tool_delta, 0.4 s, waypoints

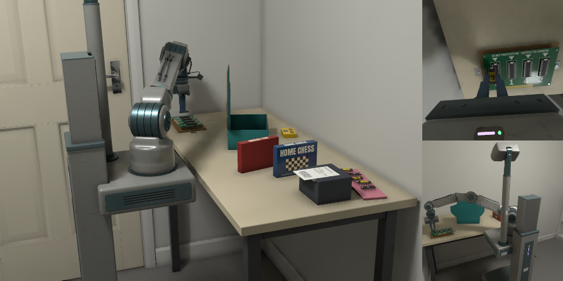R -145 576 2284, 0 100 0, 28 0 -96, 13. Base. Camera 635, -1 30 95, 100 3 0

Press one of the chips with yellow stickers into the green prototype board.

R500499503500500500487 B500500500
